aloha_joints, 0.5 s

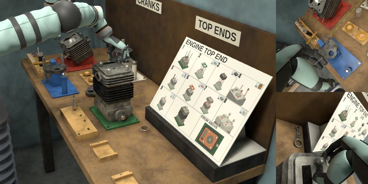R joints 111 24 -99 65 110 -102 140, 613 -38 993, -1 1 -100, 73 -68 -1, 4, tips 13 27 90, 15 48 91, 6 37 53. L joints 119 73 -104 112 -107 104 -67, 454 230 1047, -1 -42 -91, 0 -91 42, 32, tips 13 -16 105, 20 -61 105, 5 -62 105. Torso joints 238. Base. Camera 96 -1165 1477, 42 79 -44, 89 -46 2
[2.084, 1.280, -1.812, 1.948, -1.860, 1.818, -1.170, 0.40, 0.013, -0.016, 0.105, 0.020, -0.061, 0.105, 0.005, -0.062, 0.105, 1.930, 0.414, -1.720, 1.143, 1.913, -1.777, 2.446, 0.05, 0.013, 0.027, 0.090, 0.015, 0.048, 0.091, 0.006, 0.037, 0.053, 0.238, 0.000, 0.000, 0.000]

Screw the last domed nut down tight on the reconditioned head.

[2.077, 1.275, -1.812, 1.947, -1.861, 1.812, -1.165, 0.40, 0.012, -0.016, 0.105, 0.020, -0.061, 0.106, 0.005, -0.062, 0.105, 1.912, 0.468, -1.701, 1.226, 1.802, -1.676, 2.302, 0.07, 0.013, 0.025, 0.090, 0.015, 0.049, 0.091, 0.006, 0.038, 0.054, 0.240, 0.000, 0.000, 0.000]
